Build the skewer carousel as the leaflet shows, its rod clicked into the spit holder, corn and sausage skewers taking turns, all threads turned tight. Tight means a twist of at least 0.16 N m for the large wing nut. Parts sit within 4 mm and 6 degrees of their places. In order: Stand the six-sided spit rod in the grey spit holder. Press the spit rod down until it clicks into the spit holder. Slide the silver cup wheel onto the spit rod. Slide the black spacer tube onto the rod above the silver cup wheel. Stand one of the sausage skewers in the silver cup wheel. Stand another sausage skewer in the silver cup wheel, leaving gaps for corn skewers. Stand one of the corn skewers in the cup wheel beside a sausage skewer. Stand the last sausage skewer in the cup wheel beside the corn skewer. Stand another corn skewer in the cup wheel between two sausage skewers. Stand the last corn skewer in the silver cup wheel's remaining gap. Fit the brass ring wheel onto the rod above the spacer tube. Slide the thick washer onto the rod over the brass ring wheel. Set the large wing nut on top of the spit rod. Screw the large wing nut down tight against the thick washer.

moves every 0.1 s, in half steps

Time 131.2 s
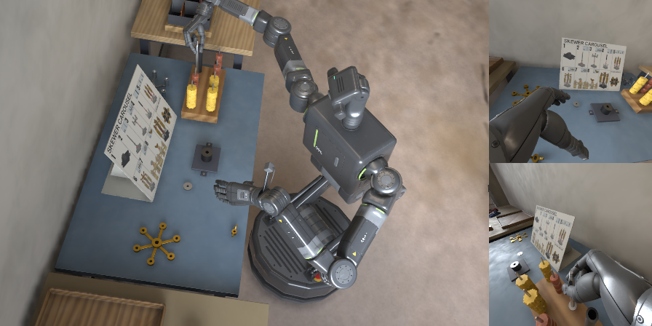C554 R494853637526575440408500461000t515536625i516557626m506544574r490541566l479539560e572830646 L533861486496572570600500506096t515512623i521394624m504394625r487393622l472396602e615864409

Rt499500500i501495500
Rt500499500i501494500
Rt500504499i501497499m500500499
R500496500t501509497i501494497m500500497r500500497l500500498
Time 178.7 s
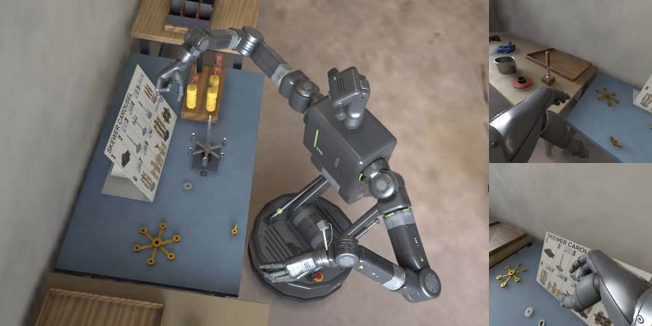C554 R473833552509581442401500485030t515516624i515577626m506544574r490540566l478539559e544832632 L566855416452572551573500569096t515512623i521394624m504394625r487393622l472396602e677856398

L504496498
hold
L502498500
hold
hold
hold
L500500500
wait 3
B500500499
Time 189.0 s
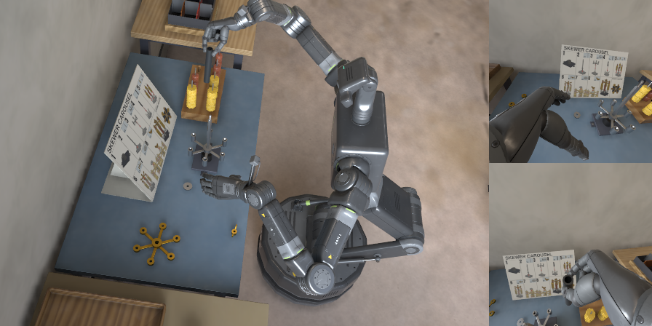C554 R506801578470579446413500549008t515530624i516562625m507545563r490543556l478542551e586810640 L521855486496572570600500505096t515512623i521394624m504394625r487393622l472396602e595856401

R515502383500488500500e464486454
R515506387500488500500e464488452
R513502393500488502500e466486450
R514502405498488502500e470486451
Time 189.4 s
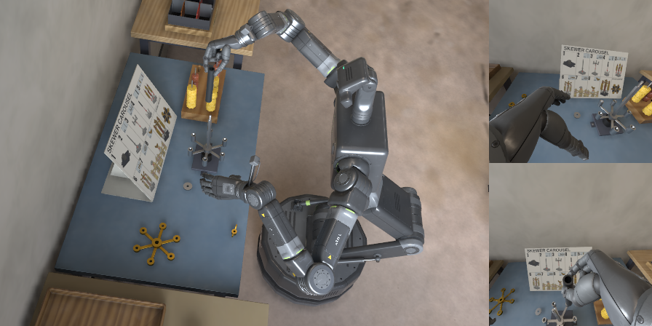C554 R508802555474579444409500542008t515530624i516562625m507545563r490543556l478542551e579807631 L521855486496572570600500505096t515512623i521394624m504394625r487393622l472396602e595856401

R512502421498490500500
R511502439
R506498460500496500500
R505498478
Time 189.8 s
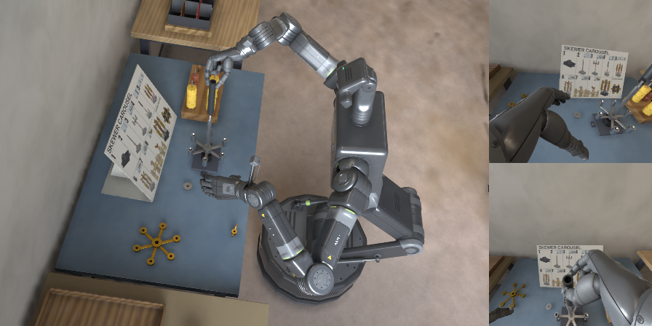C554 R509803544477579443408500538008t515530624i516562625m507545563r490543556l478542551e575806623 L521855486496572570600500505096t515512623i521394624m504394625r487393622l472396602e594856401

R504496492500498500500
hold
hold
hold
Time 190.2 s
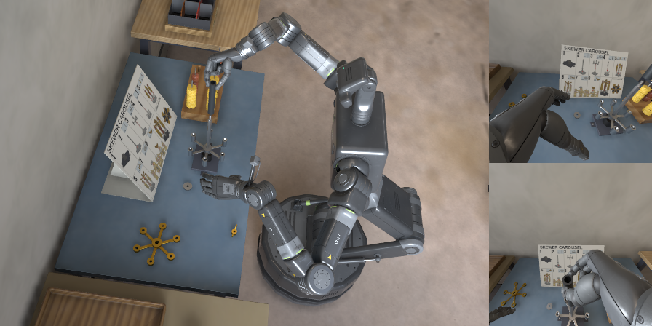C554 R510803543477579443407500537008t515530624i516562625m507545563r490543556l478542551e575806622 L521855486496572570600500505096t515512623i521394624m504394625r487393622l472396602e594856401

hold
hold
R504498506
hold
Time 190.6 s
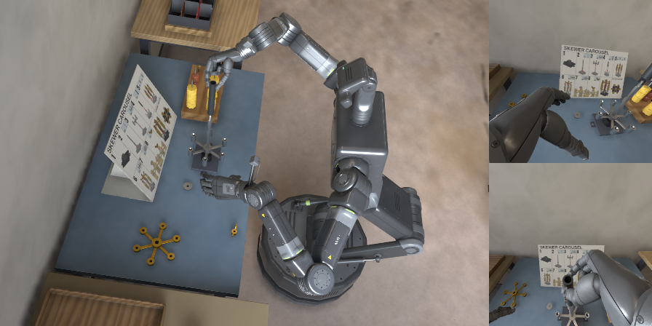C554 R510803543477579443407500537008t515530624i516562625m507545563r490543556l478542551e575806623 L521855486496572570600500505096t515512623i521394624m504394625r487393622l472396602e594856401

hold
hold
hold
hold
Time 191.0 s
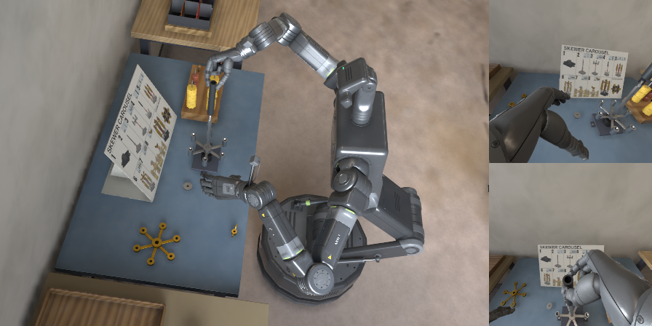C554 R510803543477579443407500537008t515530624i516562625m507545563r490543556l478542551e575806623 L521855486496572570600500505096t515512623i521394624m504394625r487393622l472396602e594856401

hold
R504500502
R504504502
R504508502
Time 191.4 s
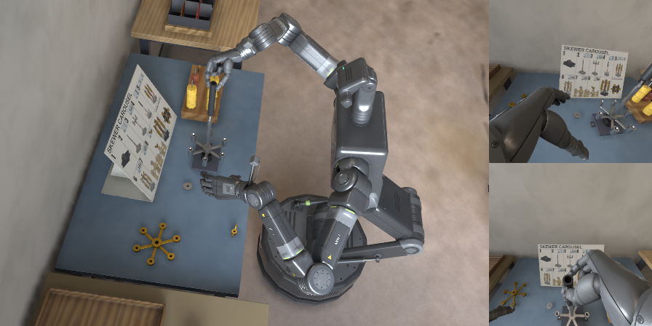C554 R510804543477579443407500537008t515530624i516562625m507545563r490543556l478542551e575806623 L521855486496572570600500505096t515512623i521394624m504394625r487393622l472396602e594856401

R502512502
R502514502
R502512502
R504508504
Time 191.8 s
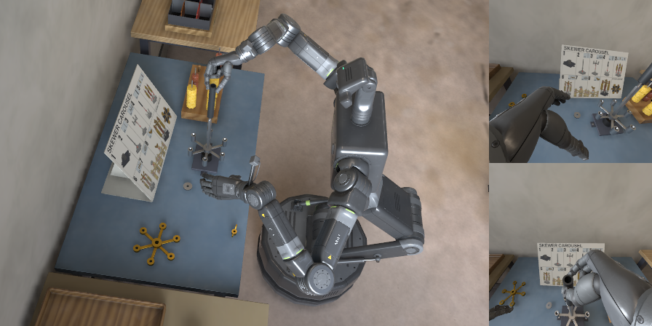C554 R510807543477579443407500537008t515530624i516562625m507545563r490543556l478542551e575808624 L521855486496572570600500505096t515512623i521394624m504394625r487393622l472396602e594856401

R504504504
hold
hold
hold
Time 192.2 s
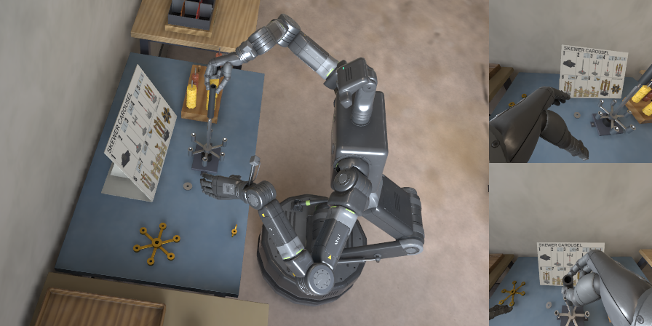C554 R510807543477579443407500537008t515530624i516562625m507545563r490543556l478542551e575808624 L521855486496572570600500505096t515512623i521394624m504394625r487393622l472396602e594856401

R502504500
R502514500t503517495i502484495
R502532502
R502548504
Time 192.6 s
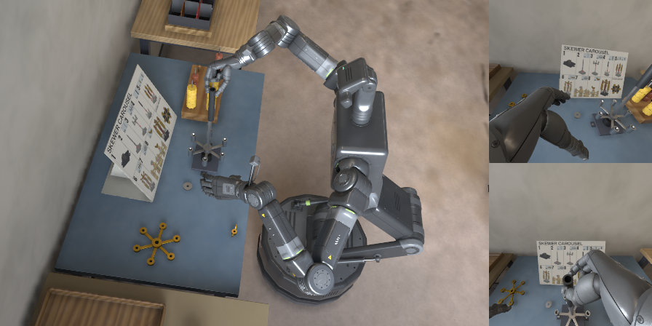C554 R510812543477579443407500537008t516531624i515562626m507545563r490543556l478542551e574810625 L521855486496572570600500505096t515512623i521394624m504394625r487393622l472396602e594856401

R502566502e501532518
R502584502e501538520
R500600502e501548522
R500610502e499554518
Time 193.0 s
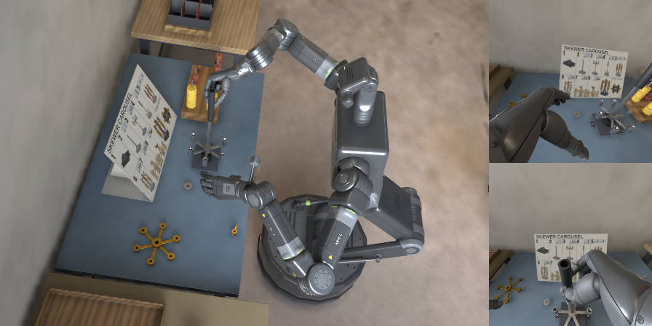C554 R510826543477578442407500537008t519531624i515562625m507545563r490543556l478542551e575817629 L522855486496572570600500505096t515512623i521394624m504394625r487393622l472396602e595856401

R500614502t498517495
R502616502
R502604502
R502586502
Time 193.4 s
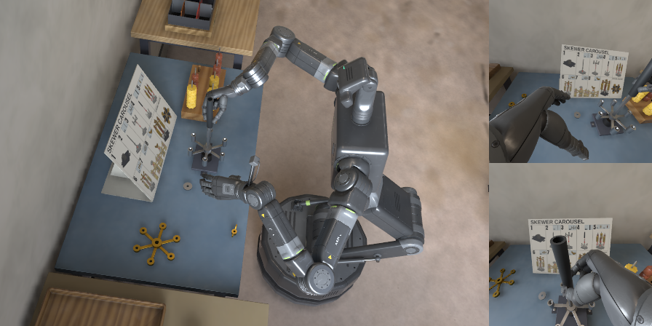C554 R510847543477579443407500537008t516531624i515562626m507545563r490543556l478542551e575828632 L521855486497572570600500505096t515512623i521394624m504394625r487393622l472396602e595856401

R504548502
R502530500
R502510500
hold
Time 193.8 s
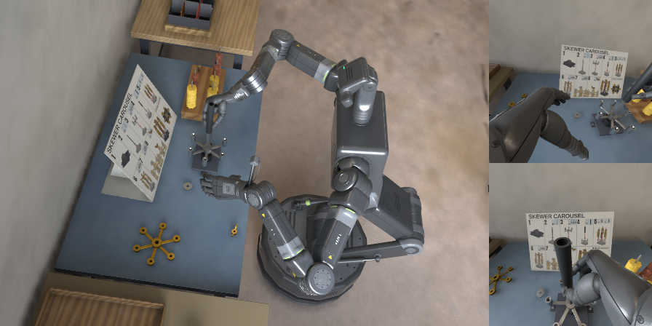C554 R510853543477579443407500537008t516531624i515563626m507545563r490543556l478542551e575833633 L521855486496572570600500505096t515512623i521394624m504394625r487393622l472396602e595856401

hold
hold
R502506502e502498504
R502518502
R502536502
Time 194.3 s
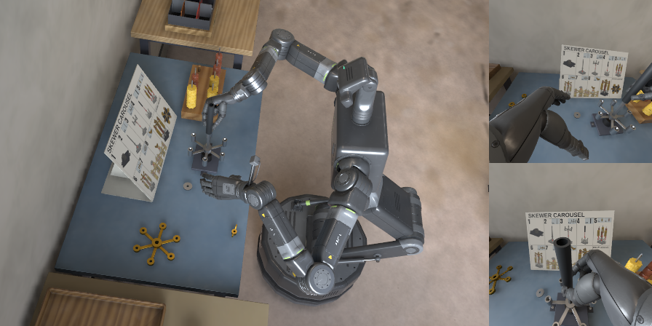C554 R510855543477579443407500537008t516531624i515563626m507545563r490543556l478542551e575833633 L521855486496572570600500505096t515512623i521394624m504394625r487393622l472396602e595856401

R502546502
R502554502
R502556502
R502556500e504528502
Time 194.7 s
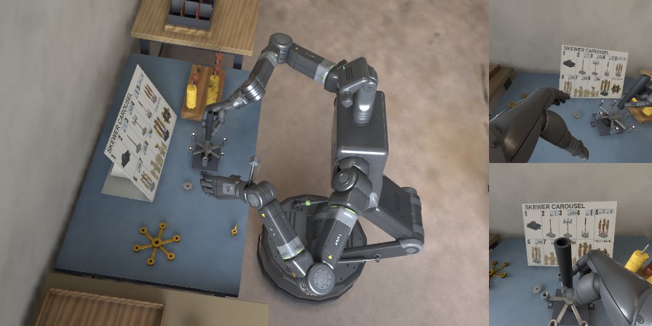C554 R510864543477579443407500537008t516531624i515562626m507545563r490543556l478542551e576839633 L521855486496572570600500505096t515512623i521394624m504394625r487393622l472396602e595856401

R502552500e504526502
R502546502e504524502
R502540502e502524500
R502530502e502516500
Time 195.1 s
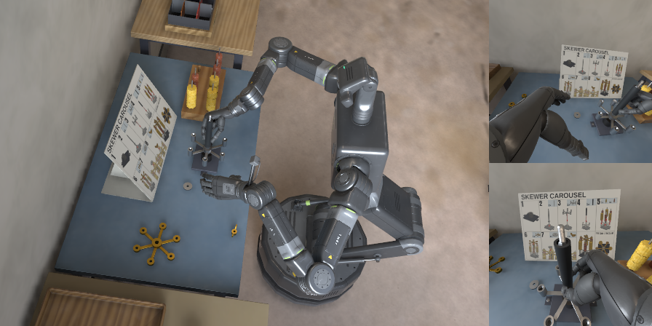C554 R510874543477579443407500537008t516531624i515563626m507545563r490543556l478542551e577844634 L521855486496572570600500505096t515512623i521394624m504394625r487393622l472396602e595856401

R502516502
R502504502
hold
hold
R502500500t500512496i502487496
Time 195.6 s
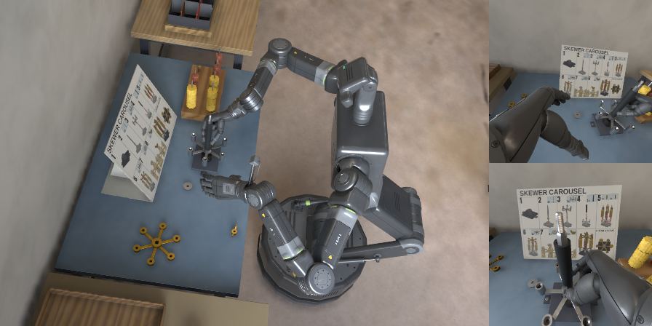C554 R510878543477579443407500537008t516531624i515563626m507545563r490543556l478542551e577845634 L521855486496572570600500505096t515512623i521394624m504394625r487393622l472396602e595856401

R502502500t500504499i501496499
Rt500499500i500501500
R502498502t500499500
R504490508t500498500i500502500
R507482516t500498500i500502500
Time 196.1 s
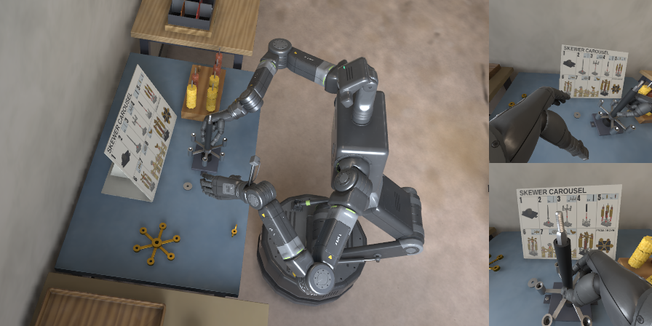C554 R510878543477579443407501537011t516529624i515565626m507545563r490543556l478542551e577845634 L521855486496572570600500505096t515512623i521394624m504394625r487393622l472396602e595856401

R511466528t500495500i500506500m500500502r500499501l500499501
R516456541t500495500i500506500m500499506r500499502l500500503
R517448555m500498507r500498506l500499504
R515448565502502500500t500499500i500500499m499499507r500499504l501498506
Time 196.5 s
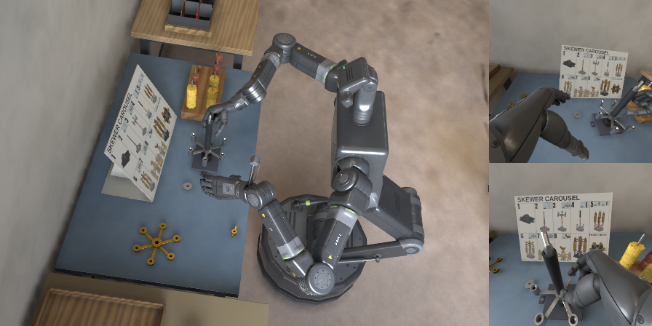C554 R512870551477579443407500538019t515524624i515571626m507544568r490542558l478542553e581842640 L521855486496572570600500505096t515512623i521394624m504394625r487393622l472396602e595856401

R512450578502504498500t500495500i500504500m499500506r500498506e546466548
R510452588502506498500i500504500r500499505l500499502e552466550
R509454600504508498500l500500502e560470551
R507456606504508498500m500500501e564478549
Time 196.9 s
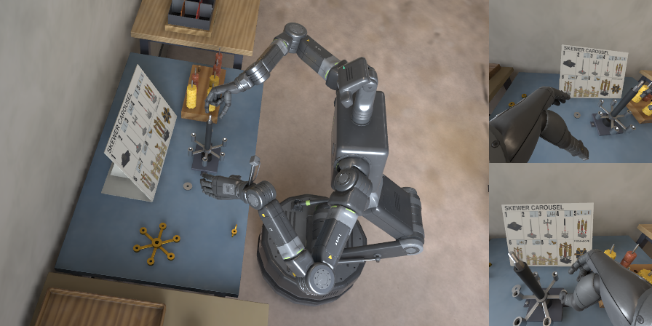C554 R514862564476580444409501540024t515520624i515574626m506543573r490540564l478540558e592836649 L521855486496572570600500505096t515512623i521394624m504394625r487393622l472396602e595856401

R505454610504508498500m500500501r500500501e566482545
R505456610504508498500e564484539
R505460610504508498500e562486533
R505466610504508498500l501499501e557488527
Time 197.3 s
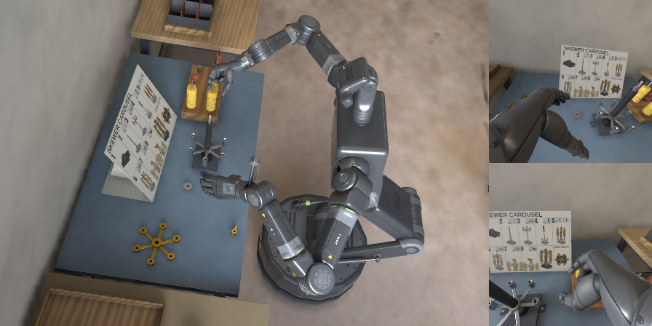C554 R515853589474582449411501546025t515519624i515575626m506543574r490540566l478540559e604832657 L521855487496572570600500505096t515512623i521394624m504394625r487393622l472396602e595856401

R507476610504508498500e561494527
R507486610506508498500
R505498612506508498500
R505512612504508498500
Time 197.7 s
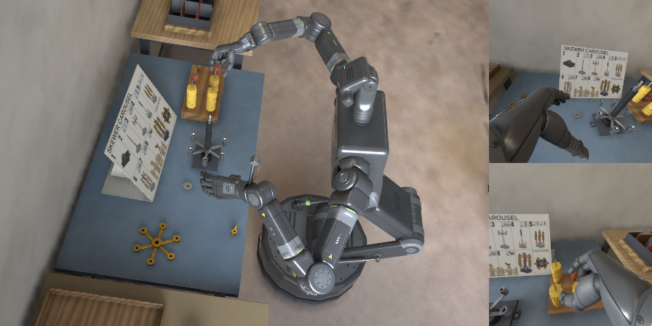C554 R516850610473584453414501551025t515519624i515575626m506543574r490540566l479539560e616832661 L522855487496572570600500505096t515512623i521394624m504394625r487393622l472396602e595856401

R505520612504508498500
R505522612504508500500
R505522612504510500500
R507526608504510498500
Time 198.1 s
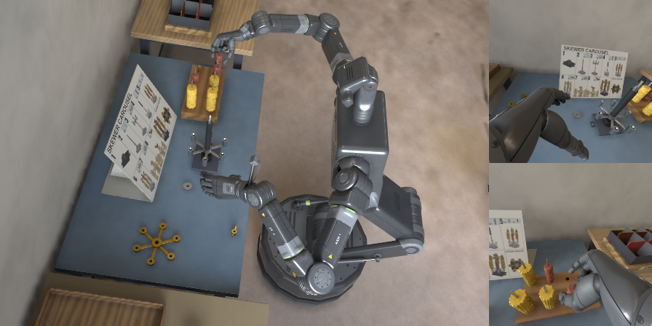C554 R517854630471585455416500555025t515519624i515575626m506543574r490540566l479539560e625834664 L521855487496572570600500505096t515512623i521394624m504394625r487393622l472396602e595856401

R506530596504508498500
R506534578504506498500
R503540558504504500500
R504542538
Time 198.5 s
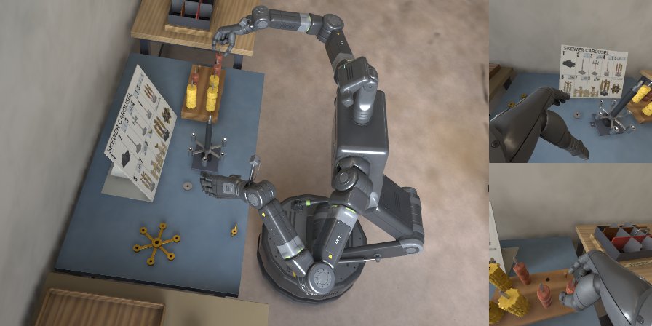C554 R518861648471586459419500559025t515519624i515575626m506543574r490540566l479539560e629835665 L521855487496572570600500505096t515512623i521394624m504394625r487393622l472396602e595856401

R503542520502502500500
R502534506
R500526500
R502514498
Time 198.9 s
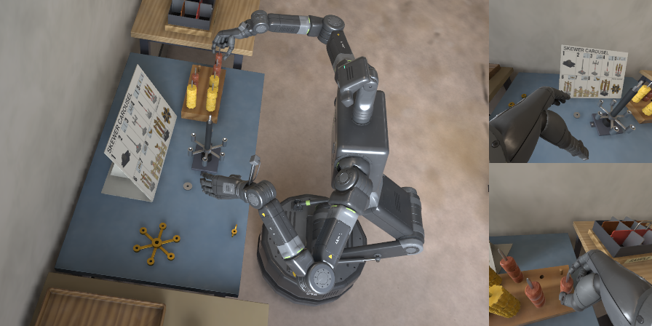C554 R518870652470587460420500560025t515519624i515575626m506543574r490540566l479539560e630836665 L521855487496572570600500505096t515512623i521394624m504394625r487393622l472396602e595856401

R502506498
hold
hold
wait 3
R500496496
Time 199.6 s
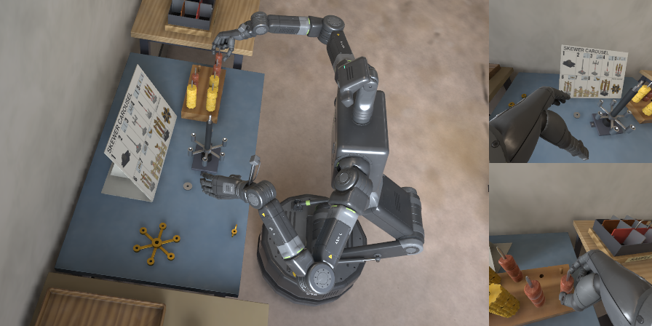C554 R518871652470587460420500560025t515519624i515575626m506543574r490540566l479539560e630837665 L521855487496572570600500505096t515512623i521394624m504394625r487393622l472396602e595856401

hold
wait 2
R502496498t500503500i500496500
R504494498t500505500i500494500
R504496498i500494500
